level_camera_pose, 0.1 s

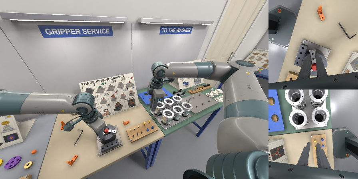R 120 428 413, -1 100 0, 17 0 -99, 22. L -191 504 271, 3 100 4, -81 0 58, 16. Base. Camera 588, 0 57 82, 100 0 0
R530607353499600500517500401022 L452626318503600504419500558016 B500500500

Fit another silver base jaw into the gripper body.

L453626318503600505419500558000
